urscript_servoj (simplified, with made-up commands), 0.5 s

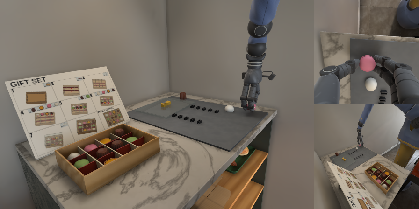R joints 37 137 -133 100 -4 25 24, -297 -882 911, 0 -1 -100, 82 57 0, 33, tips 0 -28 176, 15 28 178, -15 27 178. Torso joints 727. Base. Camera 308 -107 1225, -18 -94 -30, -98 21 -6
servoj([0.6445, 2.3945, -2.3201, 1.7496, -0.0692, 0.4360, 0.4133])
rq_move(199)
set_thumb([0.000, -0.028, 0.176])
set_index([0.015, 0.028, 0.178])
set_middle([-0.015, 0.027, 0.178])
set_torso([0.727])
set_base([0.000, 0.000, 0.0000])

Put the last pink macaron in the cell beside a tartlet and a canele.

servoj([0.6214, 2.4135, -2.3032, 1.7534, -0.0706, 0.4610, 0.4119])
rq_move(228)
set_thumb([0.000, -0.009, 0.169])
set_index([0.015, 0.014, 0.175])
set_middle([-0.015, 0.011, 0.173])
